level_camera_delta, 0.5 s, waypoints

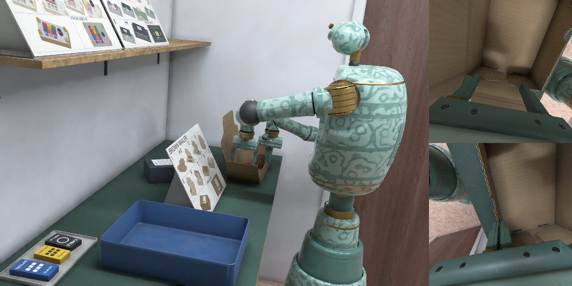R 309 612 1916, -3 100 0, -96 -3 27, 3. L 177 594 1781, -2 100 0, 96 2 -26, 85. Base. Camera 1499, 2 27 96, 100 -8 0

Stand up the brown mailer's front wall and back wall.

R500507499500500498497 L511509497499500497486 B500500500
